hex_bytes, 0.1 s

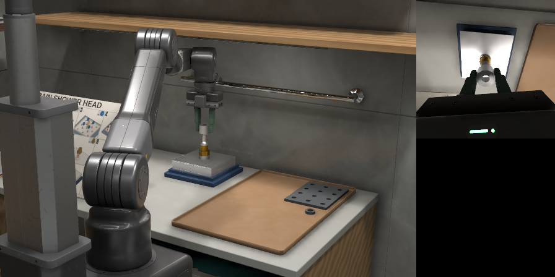R -7 518 1960, 0 100 0, 92 0 -40, 34. Base. Camera 677, 0 27 96, 100 -1 0

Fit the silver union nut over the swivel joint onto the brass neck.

800803840800800800FF2800800800
